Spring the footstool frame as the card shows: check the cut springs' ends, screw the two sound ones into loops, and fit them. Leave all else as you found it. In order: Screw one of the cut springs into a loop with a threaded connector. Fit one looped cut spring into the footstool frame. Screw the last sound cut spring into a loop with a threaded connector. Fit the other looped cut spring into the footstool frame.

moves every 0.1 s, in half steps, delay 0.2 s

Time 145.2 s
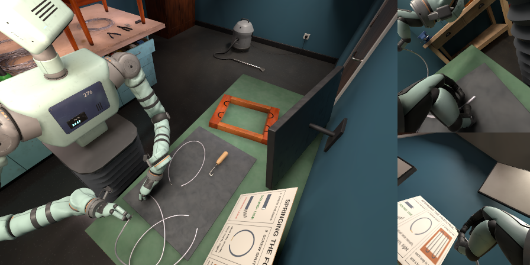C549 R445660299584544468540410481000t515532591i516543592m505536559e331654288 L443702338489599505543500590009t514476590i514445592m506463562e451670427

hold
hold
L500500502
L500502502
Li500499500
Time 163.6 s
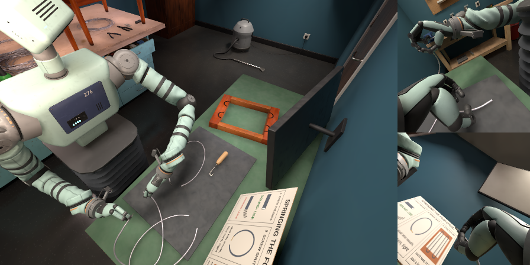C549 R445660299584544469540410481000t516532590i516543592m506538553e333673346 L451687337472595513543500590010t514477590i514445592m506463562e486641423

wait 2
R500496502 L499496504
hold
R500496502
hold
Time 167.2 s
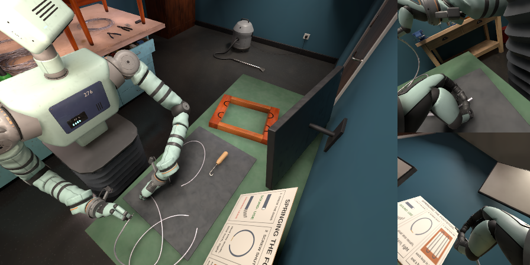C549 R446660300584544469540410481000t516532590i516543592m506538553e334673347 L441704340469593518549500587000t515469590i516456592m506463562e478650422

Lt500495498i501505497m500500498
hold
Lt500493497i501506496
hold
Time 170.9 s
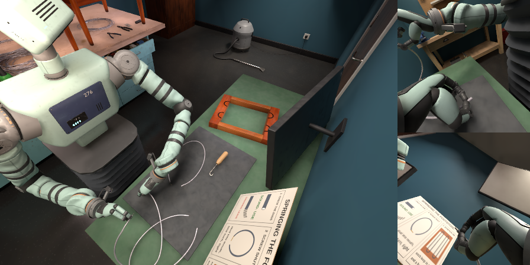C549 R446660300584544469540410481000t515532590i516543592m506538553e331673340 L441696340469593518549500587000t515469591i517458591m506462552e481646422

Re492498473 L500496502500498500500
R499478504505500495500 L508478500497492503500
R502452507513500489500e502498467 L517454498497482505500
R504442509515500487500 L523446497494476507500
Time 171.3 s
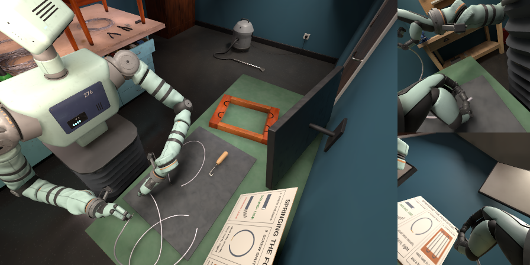C549 R446660300585544469539410481000t515532590i516543592m506538553e329673336 L441696340468593517547500588000t515469591i517458591m506462552e481646422

R505442512515500487500t500512494i504485486 L528446496494474509500
R507444512513498487500t499510496i503486488 L530448495491474510500t502486492i503513491
R505448512513498487500t500511495i504486487 L530452495491472510500t502487493i502512492
R505452514512500486500t499510496i503486488 L528456494492472508500t502484491i503514490
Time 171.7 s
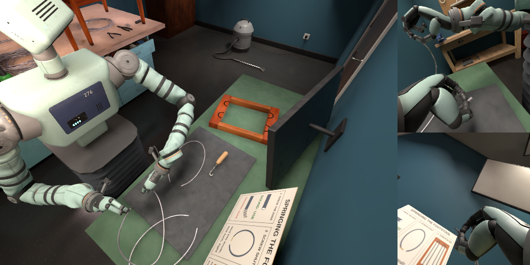C549 R447647302589539474531410470000t515532590i516543592m506538553e331672329 L447684338461592506530506595000t515469591i517458591m506462552e485643428

R505454514511500488500 L529458493490474508500t502484490i503514489
R505454512509498488500 L529462493490474508500t502487493i503511492
R505458512509498488500e525504498 L527464492490472508500t502487492i503512491
R507460514509500490500 L527466492488472505500t502488493
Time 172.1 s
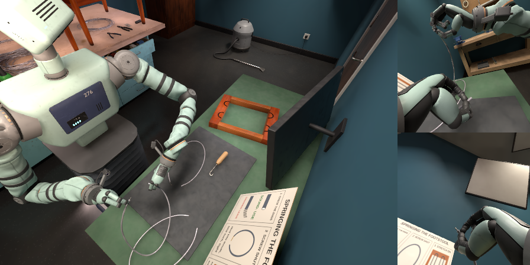C549 R449637304592533478523410462000t515532591i516543593m506538553e335674329 L454675336455589491509515598000t515469591i516458592m506462552e486641434

R507462514509500490500t500511495i504486487 L527470492488472505500t502487493
R504464515507498489500t499510496i503486488 L527472492488472505500t502485492i503513490
R504466515507498489500 L527472492488472505500t502486492
R507468514507498489500 L527474490488472505500t502484490i503514488
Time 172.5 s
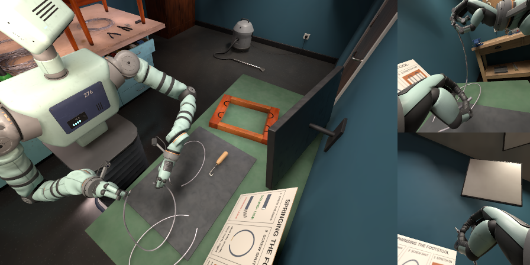C549 R451629307595526481516412456000t515532591i516543592m506538553e341675330 L460668333454585474487523597000t515468591i516458592m506462552e486642439

R507468514507498489500 L525476490488474505500t502482488i504517486
R506468516506500491500 L525476490489474503500t503480486i505518484
R504470515506500491500 L525476490489472503500t503478484i505520482
R504472515506498491500 L523478489487472503500t504476482i506521480
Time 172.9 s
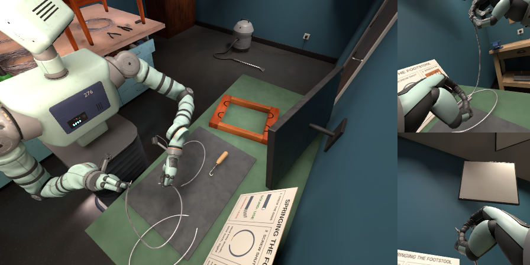C549 R453622311597520483509413451000t515532591i516543593m506538553e347676334 L467663331458580458466530589000t515468591i516458592m506462552e483646442

R505472514506498493500e525500506 L523478489487472501500
R505472514506500493500e525500506 L523478491488472499500t504476481
R505472514504500493500e524500510 L523478489486472499500
R505472514504498493500e525500506 L521480489486472497500
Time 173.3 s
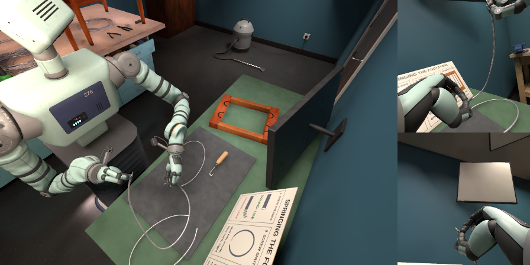C549 R454616314598515485505415447000t515532591i516543593m506538553e353676337 L473658328467575443448536577000t515468591i516459591m506462552e476653442

R503476511505498495500e523498497 L521480491487472495500
R504476509e523498491 L519480490487472495500
R504476509502500499500e524498487 L517480488487472493500
R504478509502500499500e522498485 L517480488488472491500
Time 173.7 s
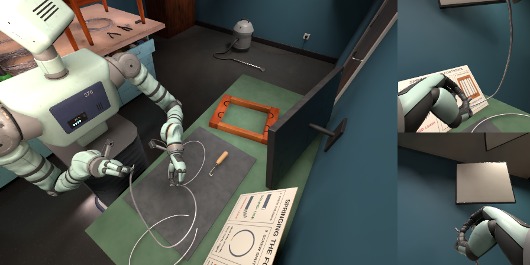C549 R456610317598512486502417444000t515532591i516543593m506538553e358676338 L480653325482569430434545560000t514468591i516459591m506462552e467661439

R502478509502498500500e523496481 L517480488488472491500
R502478507503498503500e524496479 L517480490488474489500
R504480507503498503500e524494477 L515484489489474487500t508483488i502510492e451518465
R504480507503498503500e524494477 L513484489489474487500t508484490i501508496e460512468
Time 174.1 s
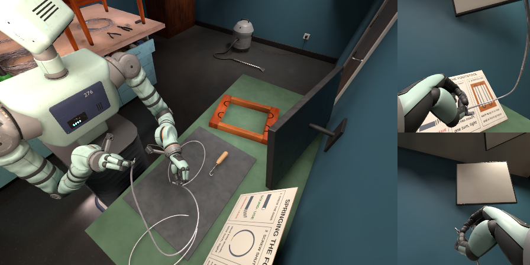C549 R457606318598512487502418443000t515532591i516543593m506538553e363675335 L485649323501562422426553541000t510459586i519470582m506462552e455668431

R503482505503498503500e524494479 L513484489488474489500t504506505i497488509m500500503e470508470
R501488504501498502500 L508488492492482492500m499501506
Lt505505503m499501507
L498496501m500501506
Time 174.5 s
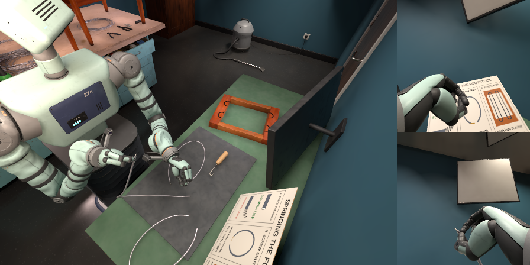C549 R459603320598514489505420440000t515532591i516543593m506538553e369674330 L489646320521555419425562522000t510460588i518466587m506463554e446671425

Lt505504502i499492504m500500504
hold
Lt504505502i500492504m500500502
Lt504505503m500500501
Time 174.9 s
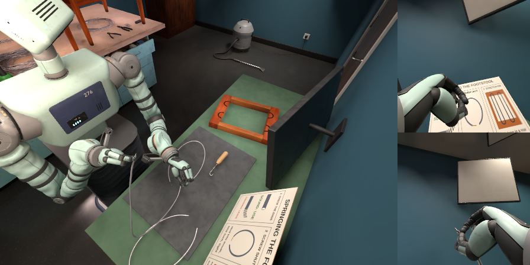C549 R459602320598515489506420441000t515532591i516543593m506538553e370674330 L489646320523554419425563521000t509460588i517464588m505464561e445671424

R498496501
Lt503505502i501493503
Lt503506502
hold
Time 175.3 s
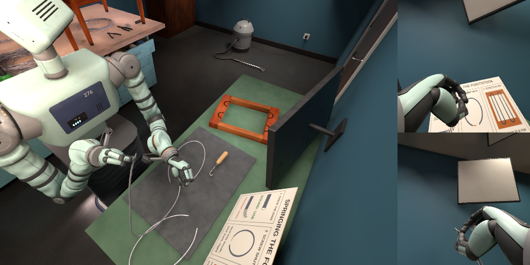C549 R459602320598515489506420441000t515532591i516543593m506538553e370674330 L489646320523554419425563521000t510461588i517462588m505464562e445671424

Lt502505502i501494503
hold
Lt502501500i501499501m500500498
Lt502495497i501505497
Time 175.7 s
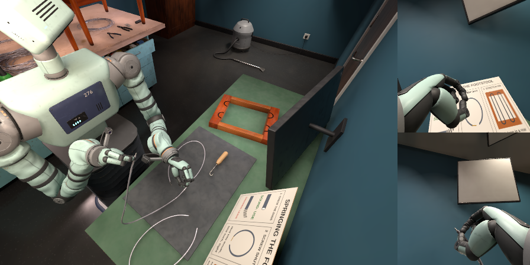C549 R459602320598515489506420441000t515532591i516543593m506538553e370674330 L489646320523554419425563521000t511465589i518457591m505464562e445671424

Lt503486491i502513491m500500497
Lt505480485i502517485m500500497
Lt504484489i502513490
Lt504499500i502500501m500500497
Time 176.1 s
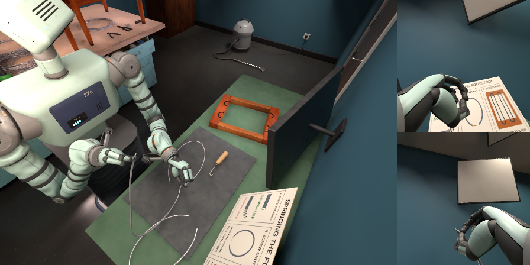C549 R459602320598515489506420440000t515532591i516543592m506538553e370674330 L489646320523554419425563521000t511461587i518460589m505464559e445671424

Lt502509505i500490507
Li501490507m500499500
Li501493504m500500503
Lt501504501i501497501
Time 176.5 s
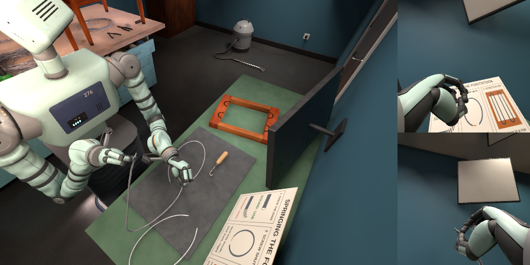C549 R459602320598515489506420441000t515532591i516543592m506538553e370674330 L489646320523554419425563521000t511460587i518461588m505464556e445671424

Lt502496497i502504497
Lt503486491i502513491m500500499
Lt505480485i502517485m500500497
Lt505483488i503514489
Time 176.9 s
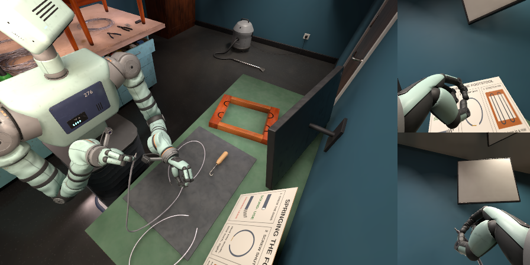C549 R459602320598515489506420441000t515532591i516543592m506538553e370674330 L489646320523554419425563521000t512464588i520458590m505464559e445671424

Lt503502502i502498503m500500497
Lt502509505i500489508m500499498
Li501489507m500500502
Li502492504m500500504
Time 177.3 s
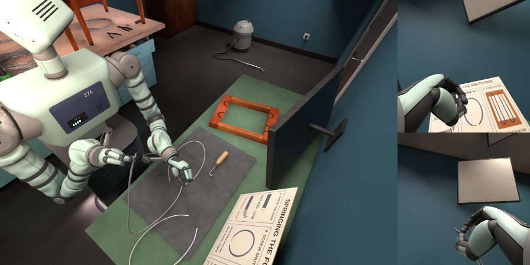C549 R459602320598515489506420441000t515532591i516543592m506538553e370674330 L489646320523554419425563521000t510458586i517464586m505463556e445671424

Rt500511495 Lt502505502i502496502m500500504
Lt502497498i502504498
Re501496469 Lt503486491i502513491m500500499
Re505484413 Lt505479484i502518485m500500497
